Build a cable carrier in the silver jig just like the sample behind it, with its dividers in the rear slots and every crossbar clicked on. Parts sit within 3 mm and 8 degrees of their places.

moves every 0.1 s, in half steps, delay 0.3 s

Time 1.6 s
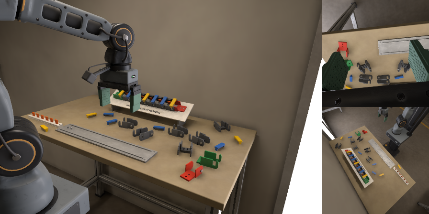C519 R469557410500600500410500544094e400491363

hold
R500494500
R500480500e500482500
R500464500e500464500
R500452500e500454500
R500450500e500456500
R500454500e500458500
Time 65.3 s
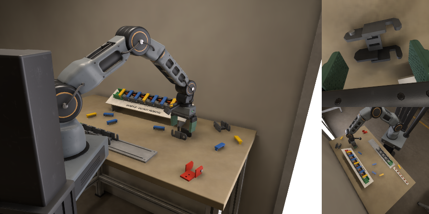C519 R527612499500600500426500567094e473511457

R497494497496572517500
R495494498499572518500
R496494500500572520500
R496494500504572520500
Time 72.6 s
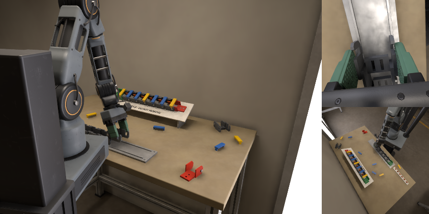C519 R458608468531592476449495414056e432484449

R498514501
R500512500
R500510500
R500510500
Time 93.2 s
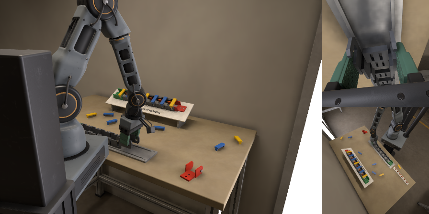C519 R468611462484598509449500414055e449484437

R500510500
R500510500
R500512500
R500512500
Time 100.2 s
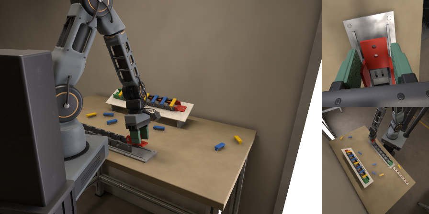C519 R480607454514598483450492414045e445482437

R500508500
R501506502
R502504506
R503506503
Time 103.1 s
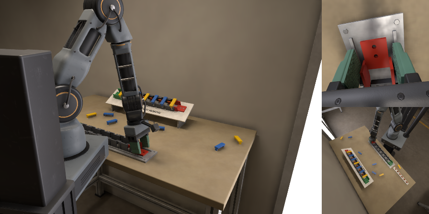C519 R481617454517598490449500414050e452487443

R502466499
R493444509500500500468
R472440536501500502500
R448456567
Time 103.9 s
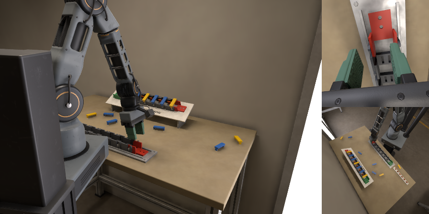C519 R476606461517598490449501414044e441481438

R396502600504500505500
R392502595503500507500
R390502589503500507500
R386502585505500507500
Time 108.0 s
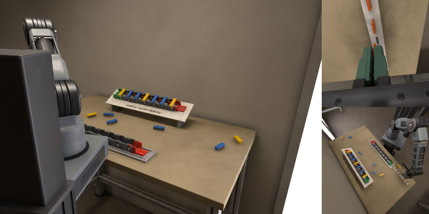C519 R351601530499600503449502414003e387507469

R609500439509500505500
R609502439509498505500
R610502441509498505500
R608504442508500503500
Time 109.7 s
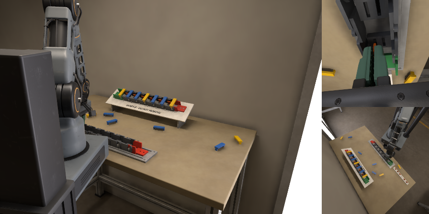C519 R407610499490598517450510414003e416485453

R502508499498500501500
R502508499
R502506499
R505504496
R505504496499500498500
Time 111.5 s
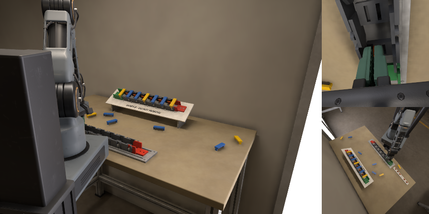C519 R407614500505600506450508414003e412489458

hold
R500500500500500500510
R500500500500500500505
hold
hold
R497502499501500502500
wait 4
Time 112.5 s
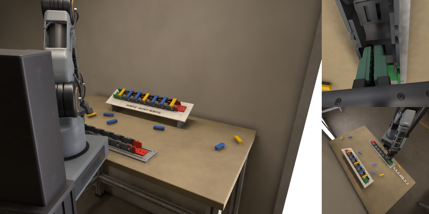C519 R406614500505600506450508414003e412489458

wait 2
R500492500
R500484500
R502476499
R496474502500500500517
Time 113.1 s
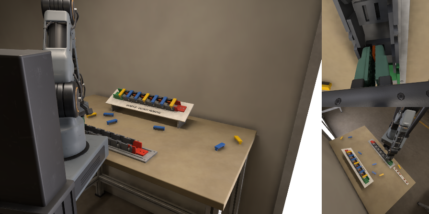C519 R406614500504600506450508414006e412489458

R474470515
R448472531498500501500
R418482547
R398494558496500502500
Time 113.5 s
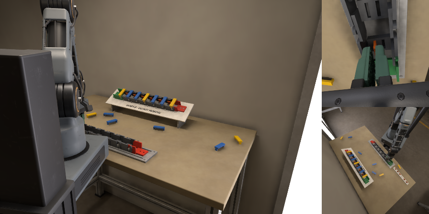C519 R406610500504600507450508414006e413486455

R389500562
R387502562497500503500
R387502560495500504500
R387502562
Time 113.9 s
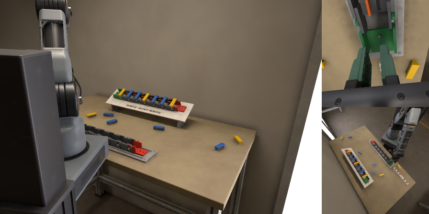C519 R391606509504600505450507414022e406489457

R387502562497500503500
R389504562497500503500
R397506558
R406508555499500503500
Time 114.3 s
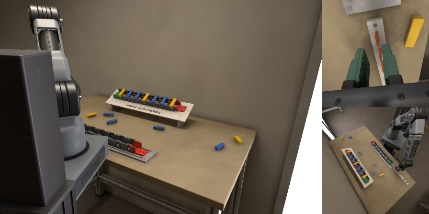C519 R370606520503600502450504414023e395499465

R423514545
R444520532499500503500
R471524519
R492524508
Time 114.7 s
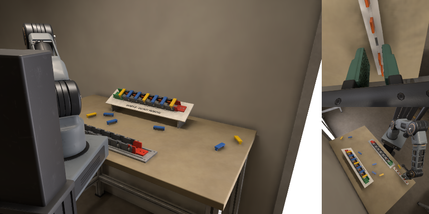C519 R345607534502600500450501414023e384514472

R501516502
hold
R500500500
hold
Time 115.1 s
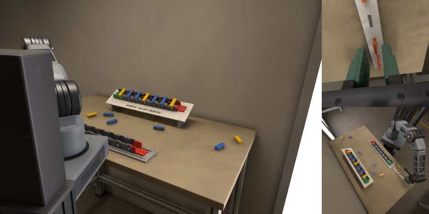C519 R337611539501600499450500414023e380524476

hold
hold
R502512499
R502524499503502501477
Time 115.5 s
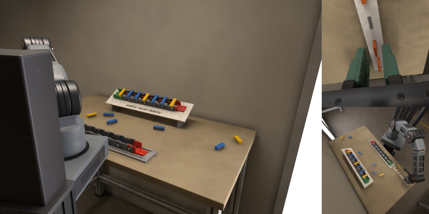C519 R338612538500600500450500414023e380524476

R502520499
hold
hold
hold
hold
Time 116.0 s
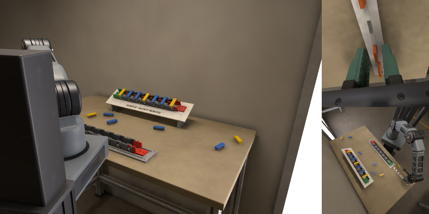C519 R338616538500600501449501414023e379525476

hold
hold
R500496500
R500474500
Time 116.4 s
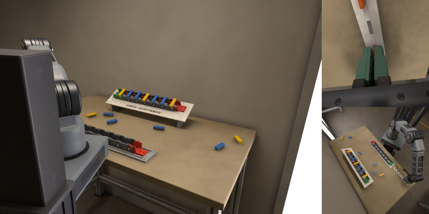C519 R338616538500600501449501414003e380525476

R504446498
R521426487
R546426474503498501500
R577446457503498503500
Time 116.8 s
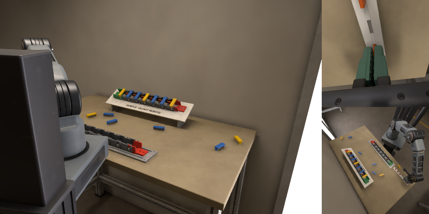C519 R338615538500600501449501414003e380524476

R603472442503500503500
R617492434505500502500
R619498433506500504500
R619500433506500504500
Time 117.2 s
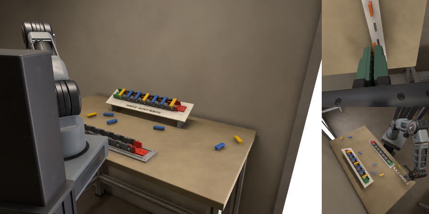C519 R346600533499600503450502414003e387508469

R620500435506500504500
R620500435508500503500
R621500432508500503500
R619500433506500504500
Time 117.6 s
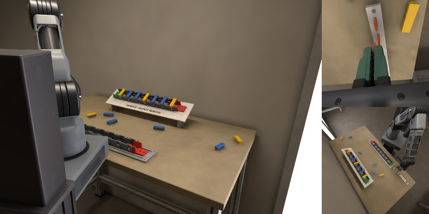C519 R371599519495600508449504414003e400492459

R618504435506500504500
R611512438505500502500
R601522445504500500500
R574538460503500501500
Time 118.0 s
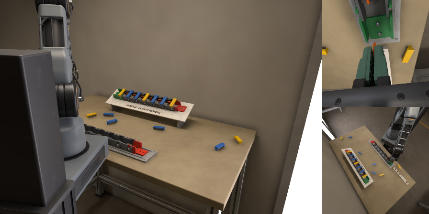C519 R396598505492599513449507414003e413483447

R545550477503500501500
R520548492
R507534497
R502516499
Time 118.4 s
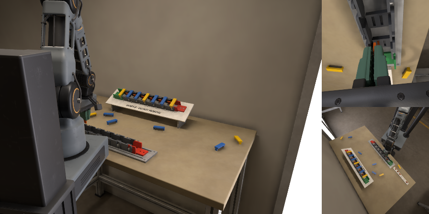C519 R414601494490598516449509414003e421480443

hold
hold
R501502502
R503504501500498500500
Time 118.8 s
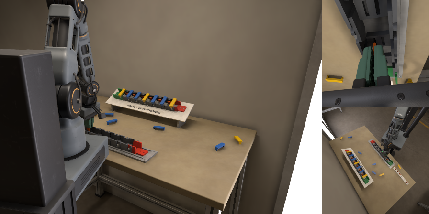C519 R418610492490598517449510414003e422483450

R502508499
R502508499
R502508499
R504506498
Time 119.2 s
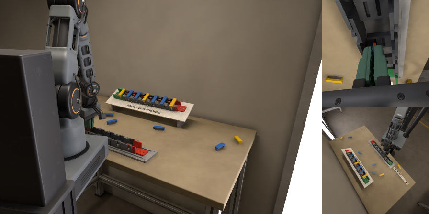C519 R419611492490598517450510414003e422484450

R506504498
R506502498498500496500
R502504499496500495500
R498504501494502492500
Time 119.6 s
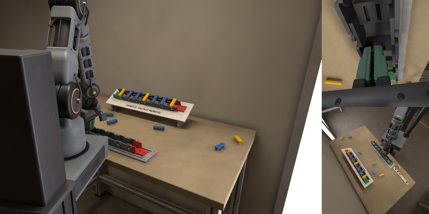C519 R419612492490598517450510414003e423484452

R496504502491502489500
R496504502489502485500
R497506503489502485500
R498506505492502486500
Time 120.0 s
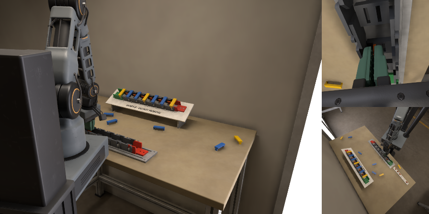C519 R420613492493599515450509414003e422485453

hold
hold
R500504500
hold
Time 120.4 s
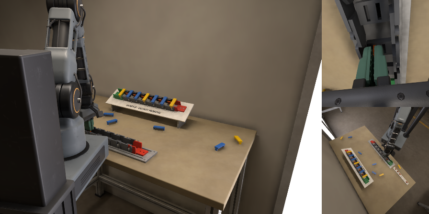C519 R419614493504600507450508414003e419486455

R500500500
hold
hold
hold
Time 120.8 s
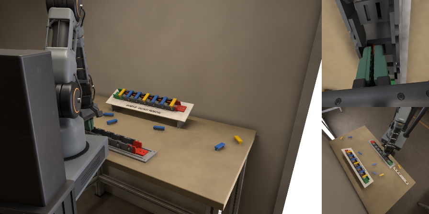C519 R419614493504600507450508414003e418486455

R500500500500500500510
R500500500500500500505
hold
R500502500
hold
R500504500
hold
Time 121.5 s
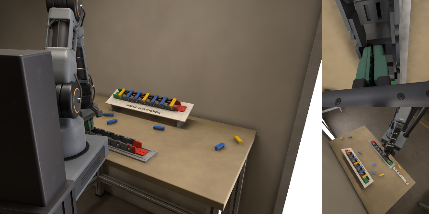C519 R419614493504600507450508414004e418486455

hold
hold
hold
hold
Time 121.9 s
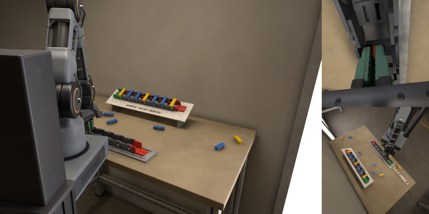C519 R418614492504600507450508414006e418486455

R500492500
R500482500
R500476500
R494474502498500501517
R470470517
R440470534
R409480551
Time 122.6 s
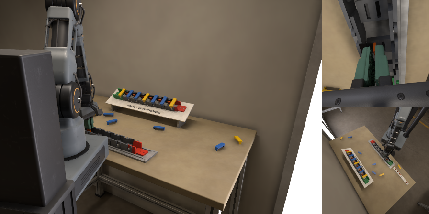C519 R418611492504600507450508414006e419485452

R390494563498500501500
R379502568496500502500
R377502569497500503500
R379502568497500503500
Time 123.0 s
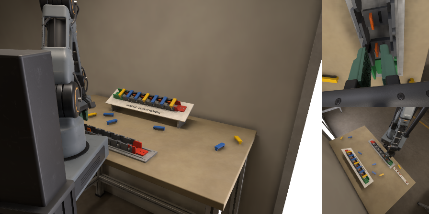C519 R407606499504600507450508414023e414484451

R379502568497502503500
R379504568497502503500
R377504569497500503500
R377502569497500503500
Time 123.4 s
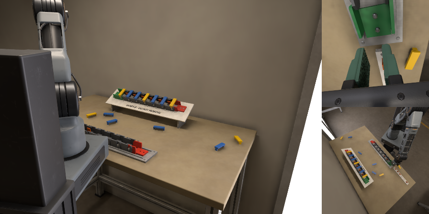C519 R385606512504600505450506414023e402492460

R380502570497500503500
R383504568
R394508562499500503500
R411514550
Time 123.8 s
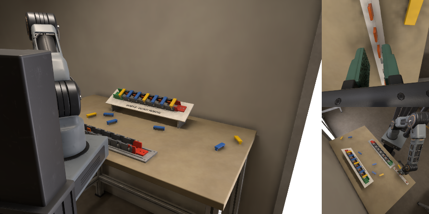C519 R357606528502600501449502414023e390505468

R432520539
R462526524501500502500
R487528510
R499518503
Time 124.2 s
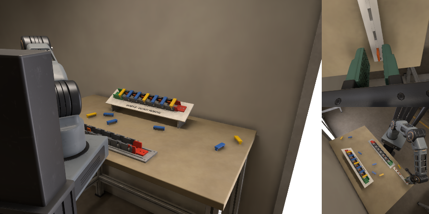C519 R334608540501600500449500414023e379526476

hold
hold
R503500501
hold
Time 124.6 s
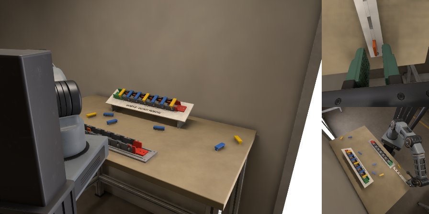C519 R329612543501600500449500414023e376536478

hold
R500514500
R502524499499500498477
R502520499
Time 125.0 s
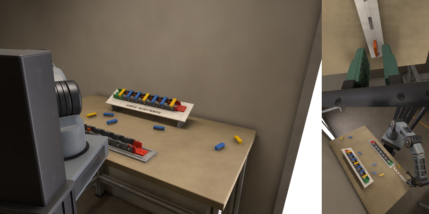C519 R330612543500600500449500414023e376536478

hold
hold
R500500500
hold
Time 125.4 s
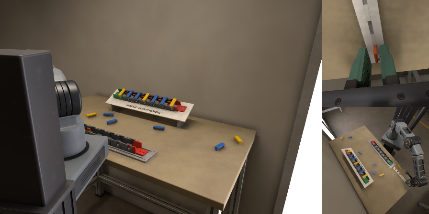C519 R330616543501600500449500414018e376538478

R500496500
R500474500
R503446497500504500500
R521426487499520503500
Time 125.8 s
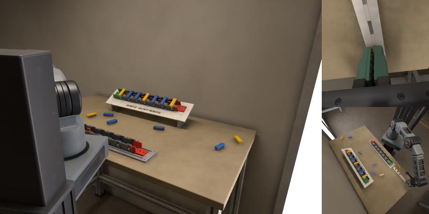C519 R330616543501600500449500414003e376538478

R544424475499540503500
R574446458502560504500
R595472447502574504500
R600490443502578504500
